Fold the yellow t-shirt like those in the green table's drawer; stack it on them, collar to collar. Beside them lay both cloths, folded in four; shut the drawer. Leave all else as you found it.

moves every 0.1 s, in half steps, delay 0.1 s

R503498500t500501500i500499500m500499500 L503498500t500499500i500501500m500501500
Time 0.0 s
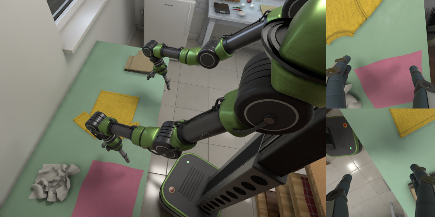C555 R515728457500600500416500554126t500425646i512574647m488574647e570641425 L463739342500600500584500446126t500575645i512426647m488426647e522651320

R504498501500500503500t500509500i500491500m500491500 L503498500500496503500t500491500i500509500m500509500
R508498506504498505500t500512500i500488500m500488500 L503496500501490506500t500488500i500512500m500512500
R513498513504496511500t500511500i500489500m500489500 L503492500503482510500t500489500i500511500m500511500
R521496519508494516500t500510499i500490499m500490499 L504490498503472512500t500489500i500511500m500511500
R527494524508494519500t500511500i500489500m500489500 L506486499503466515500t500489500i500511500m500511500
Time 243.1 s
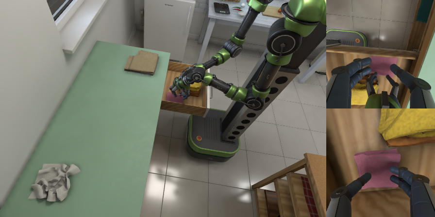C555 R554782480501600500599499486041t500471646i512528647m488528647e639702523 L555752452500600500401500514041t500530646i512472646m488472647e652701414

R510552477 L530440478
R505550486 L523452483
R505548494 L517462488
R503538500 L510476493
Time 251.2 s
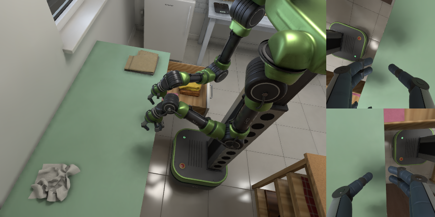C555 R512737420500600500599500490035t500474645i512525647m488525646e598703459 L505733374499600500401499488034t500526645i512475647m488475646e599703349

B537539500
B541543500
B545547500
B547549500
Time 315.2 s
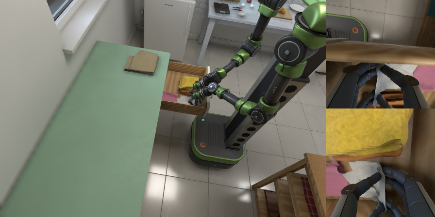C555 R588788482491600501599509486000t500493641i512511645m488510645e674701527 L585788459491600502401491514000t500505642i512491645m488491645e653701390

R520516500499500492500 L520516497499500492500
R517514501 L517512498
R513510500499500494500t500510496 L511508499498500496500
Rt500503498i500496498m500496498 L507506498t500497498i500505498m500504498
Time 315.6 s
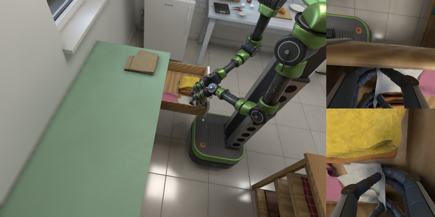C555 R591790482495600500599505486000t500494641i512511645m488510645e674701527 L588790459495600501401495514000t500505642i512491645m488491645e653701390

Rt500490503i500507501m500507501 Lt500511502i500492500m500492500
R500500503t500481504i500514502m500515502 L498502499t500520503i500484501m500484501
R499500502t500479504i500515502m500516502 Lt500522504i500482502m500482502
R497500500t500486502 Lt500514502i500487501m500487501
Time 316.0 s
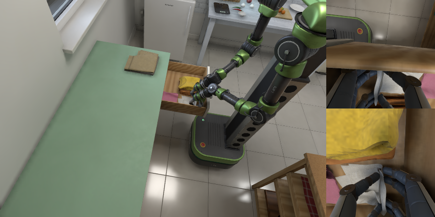C555 R592790482497600500599503486019t500482644i512519646m488518646e674701527 L588791458496600500401496514018t500518644i512483646m488483646e652701390

R496500499m500505500 L499498502i500494501m500494501
Rt500499500 L497498500t500501500
hold
R498498499 L497500500
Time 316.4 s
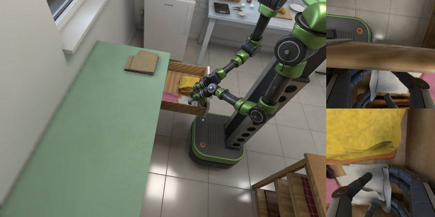C555 R591790482497600500599503486036t500473646i512526647m488526646e673701527 L588790458496600500401496514037t500527646i512473647m488473647e652701390

R497498500
L497500500
R499498502 L497498500
R500488500 L497488500500500497500
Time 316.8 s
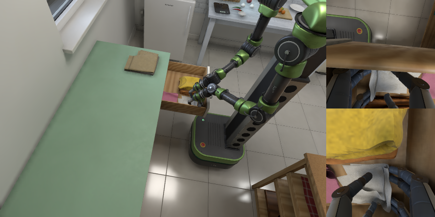C555 R591790482497600500599503486036t500473646i512526647m488526646e673701527 L587791459496600500401496514037t500527646i512473647m488473647e652702391

R500476500500500497500 L500474500
R497458500501500496500 L500456500499500494500
R496442502499500494500 L497442500499500494500
R493432502 L493432502
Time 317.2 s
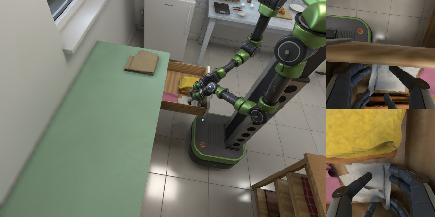C555 R590786482498600500599502486036t500473646i512526647m488526646e674701527 L587786459498600500401498514037t500527646i512473647m488473647e653701390

R490430503 L489430504
R485428503 L486430505
R484430505 L484430505
R482436507 L481436505
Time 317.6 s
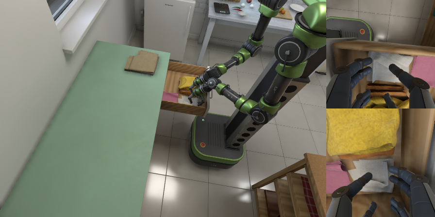C555 R589775482499600500599500486036t500473646i512526647m488526646e676700527 L585775459499600500401499514037t500527646i512473647m488473647e654701390

R482444507 L482442507
R485454506 L485454506
R486464505 L489464504
L492478504
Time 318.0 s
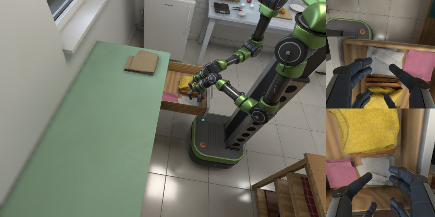C555 R586767484500600500599500486036t500473646i512526647m488526646e676700526 L582767460499600500401499514037t500527646i512473647m488473647e654701391

hold
R500496500
hold
hold
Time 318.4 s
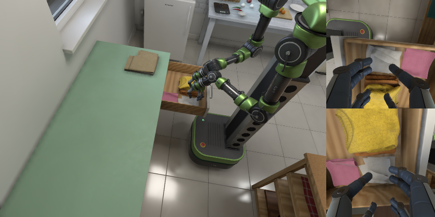C555 R585765484500600500599500486036t500473646i512526647m488526646e676701526 L581765460500600500401500514037t500527646i512473647m488473647e653702391

R498498499500508500500t500501500i500499500 L500486493
R496498499500516500500t500506498i500496499m500496499 L498470486
R491498498500526500500t500503500i500497500m500497500 L494450475
R488500496500534500500t500505499i500497500m500497500 L488434466
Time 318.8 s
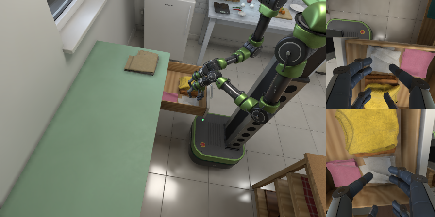C555 R584764484500600500598500479030t500476645i512524646m488524646e675701525 L581761459499600500401499514037t500527646i512473647m488473647e654701391

R485500496500538500500t500510497i500492498m500492498 L486426459
R485500496500542500500t500502500i500498500m500499500 L484424455
R484498495500542500500t500507499i500494499m500494499 L482430451498496499500
R485500496501542498500t500495502i500503501m500502501 L479436446500492500500
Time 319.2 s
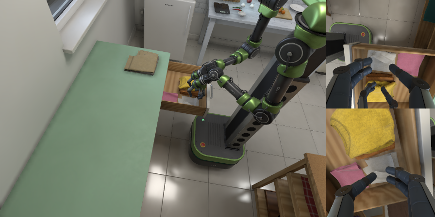C555 R582765483500600500591500459021t500482644i512520646m488520645e670702523 L578749452500600500401500514037t500527646i512473647m488473647e658701390

R484500495500542500500m500502501 L476446439500484500500
R484500495500542500500 L476454433500478500500
R482498494500542500500t500497501 L472458428500474500500
R482498494500542500500 L472462425498474499500
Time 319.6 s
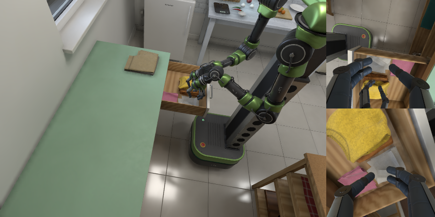C555 R579765482500600500579500439027t500478645i512522646m488521646e665703519 L574741442500600501400500504037t500527646i512473647m488473647e661700392

R480498493500542500500 L470464421500474500500
R480498493502542501500 L470466421498474499500
R482500494503542500500 L470470424499474502500
R480498493501542498500 L474474432497476500500
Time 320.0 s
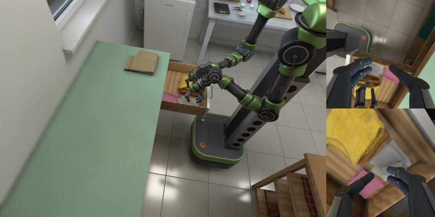C555 R576765481500600500563500422028t500477646i512522646m488522646e658703515 L569736429500600501401500489037t500527646i512473647m488473647e662701396

R482500494500544500500 L480482444499482502500
R480498493500544500500 L484486458499486502500
R480498493500542500500 L492492474
R480498493500542500500 L497494488
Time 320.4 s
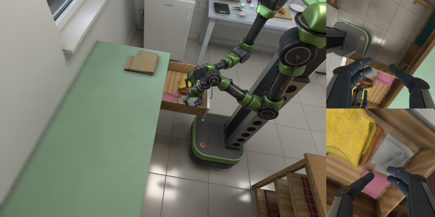C555 R572765480500600500542500409028t500477646i512522646m488522646e652703511 L566734422500600500402500480037t500527646i512473647m488473647e662701398

R480500493500542500500
R479502491500542500500
R477512490500542500500
R473522486500542500500
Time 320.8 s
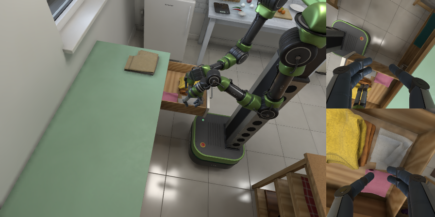C555 R569765478500600500520500402028t500477646i512522646m488522646e645702507 L566733421500600500402500480037t500527646i512473647m488473647e662701398

R471534485498542499500
R469544484497542500500
R473552486497540500500
R479558489497538500500
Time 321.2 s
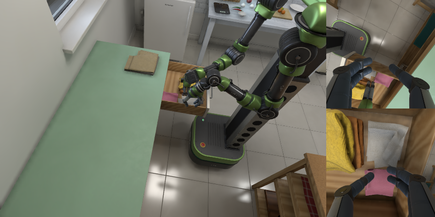C555 R564772476500600499497499400028t500477646i512522646m488522646e636700502 L566733421500600500402500480037t500527646i512473647m488473647e662701398

R486566492
R492572497
R498566499500506500500
R502554501
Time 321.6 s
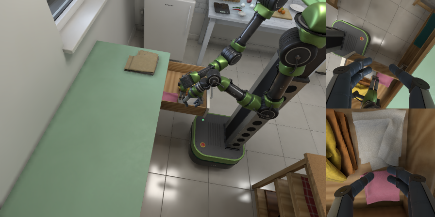C555 R562783475500600498486499401028t500477646i512522646m488522646e630698499 L566733421500600500402500480037t500527646i512473647m488473647e662701398

R503532500
hold
hold
R502500501
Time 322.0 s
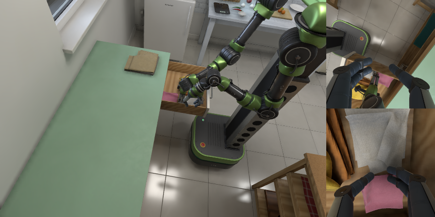C555 R562787475500600498485498401028t500477646i512522646m488522646e628697498 L566733421500600500402500480037t500527646i512473647m488473647e662701398

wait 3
R502506501t500501500
R500514503t500504499i500498500m500498500
R500526503499500502500t500501500m500499500
R499534504497500500500t500504499i500497500m500497500
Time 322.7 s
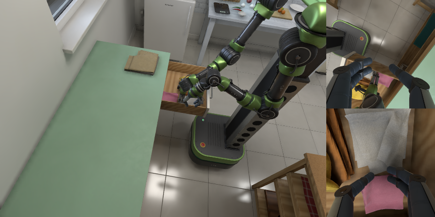C555 R562788475500600498485499401025t500479645i512521646m488521646e627697497 L566733421500600500402500480037t500527646i512473647m488473647e662701398

R501536506t500499500i500499500m500500501
R501534506497500500500
R501528506m500501500
R499520504
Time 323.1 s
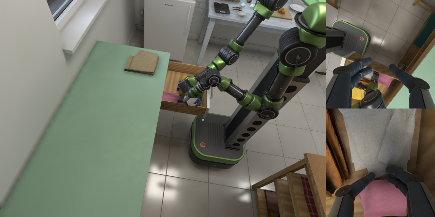C555 R562794476500600497485497401024t500479645i512520646m488521647e625696496 L566733421500600500402500480037t500527646i512473647m488473647e662701398

R500512503
Rt500499501
hold
Ri500501500
